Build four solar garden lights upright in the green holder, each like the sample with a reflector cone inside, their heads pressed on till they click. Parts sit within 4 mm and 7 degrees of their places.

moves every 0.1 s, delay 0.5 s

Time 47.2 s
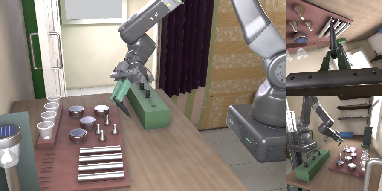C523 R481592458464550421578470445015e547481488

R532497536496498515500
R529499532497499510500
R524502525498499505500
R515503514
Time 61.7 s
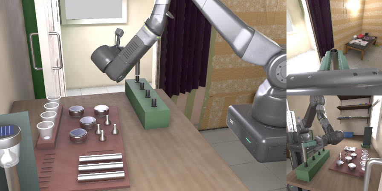C523 R494579554550509586586500450019e522506486

hold
R501500499
hold
hold
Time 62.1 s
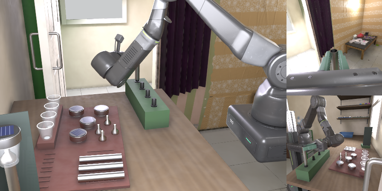C523 R494585554550509586586500450019e520509487

R501499499500500500513
hold
hold
hold
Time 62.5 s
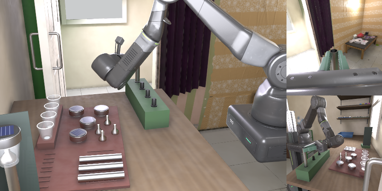C523 R494586554550509586586500450019e519510487

hold
R501499500
hold
hold
hold
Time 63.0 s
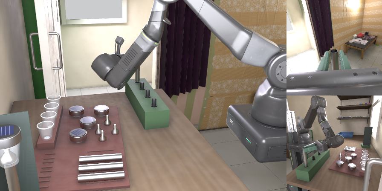C523 R494586554550509586586500450032e519510487

R501496499
R501492499
R501485499
R501481497
R501485488500501501500
R500493476499501502500
R499502463496503506500
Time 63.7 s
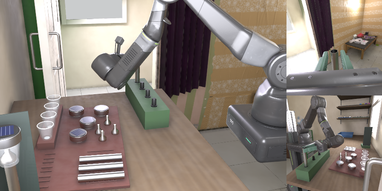C523 R494585554550509586586500450032e520509487

R499508454494505510500
R499511452492507512500
R500513455490508514500
R500513458489508515500
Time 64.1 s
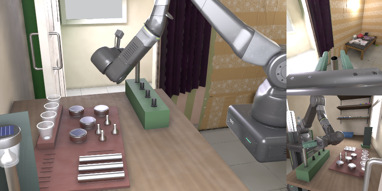C523 R494579551551510586586500449032e522505483

R499512459489508515500
R498513459490508515500
R498513458490508515500
R498514458489508515500
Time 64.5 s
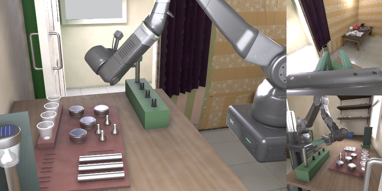C523 R493583532554525580581508442032e523502471

R498514458489508515500
R497513459490508515500
R497513459490508515500
R497513458489508515500
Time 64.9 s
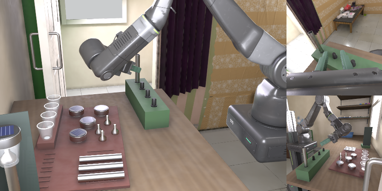C523 R492589514555549568571515432032e527497464

R497513458489508515500
R496514459489508514500
R496514459489508514500
R496513459489508515500
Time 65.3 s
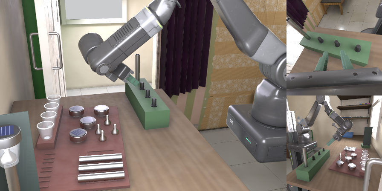C523 R490595496548570553559519422032e531493458

R496512458490507515500
R496513459490507515500
R495513459489508515500
R495513460489508515500
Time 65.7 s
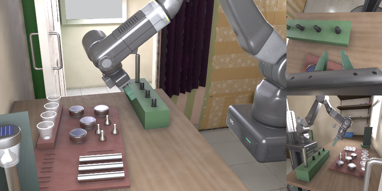C523 R488600480538584538547518414032e535490454

R495514459489508515500
R495515456490507515500
R494515455491506514500
R496516460493505510500
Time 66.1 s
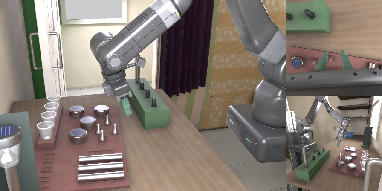C523 R486607459519596520531513406032e541486449

R497515468495503505500
R498511480498501502500
R500506491499500501500
R501503498
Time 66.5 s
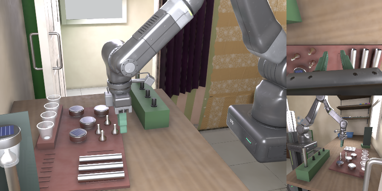C523 R483614441499600504518504402032e544485442

hold
hold
hold
hold
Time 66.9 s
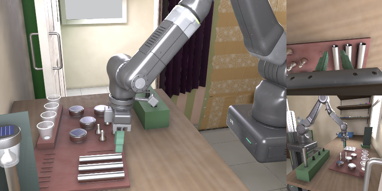C523 R481619429492600499514500401032e542488437

hold
R501499502
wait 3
R500507501
R499514501
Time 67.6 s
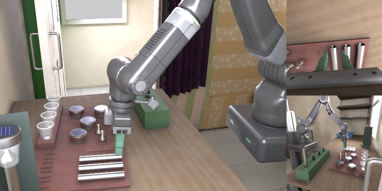C523 R481620428491600499514500401032e542488437

R498517500
R499515500
R500509501
hold
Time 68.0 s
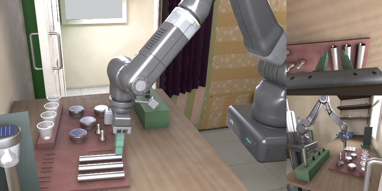C523 R481620429491600499514500401032e542488437

hold
R501499500500500500468
hold
hold
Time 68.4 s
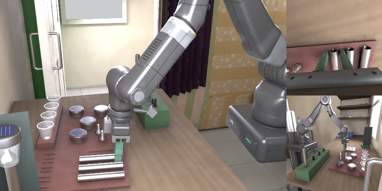C523 R480627429492600499514500401032e538493436

hold
hold
hold
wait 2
R501497501
